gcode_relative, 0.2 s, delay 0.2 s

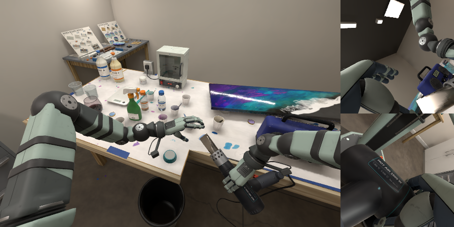R 446 -135 919, 22 2 -97, -81 57 -17, 59, tips 17 5 104, 19 83 106, 3 71 105, -12 67 104. L 520 54 1053, 36 -75 -56, -21 52 -83, 81, tips 13 8 104, 17 -86 105, 3 -87 105, -11 -88 102. Base. Head 18 40. Camera 138 26 1468, 73 24 -65, 31 -95 0

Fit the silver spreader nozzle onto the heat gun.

T1 G91 G1 X-5.5 Y6.2 Z6.9 A4.3 B2.2 C-6.3 S44.1
T2 G91 G1 X-0.7 Y6.3 Z-3.9 A1.7 B3.1 C4.2 S80.1
